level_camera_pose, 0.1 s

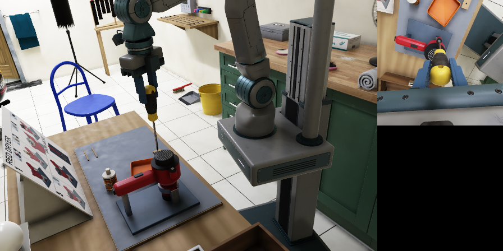R -137 313 759, 0 100 1, 61 -1 79, 32. Base. Camera 647, -4 48 88, 100 9 0
R466578440500600501561499579032 B500500500

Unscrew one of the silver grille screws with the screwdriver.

R466578440500600501593500536023
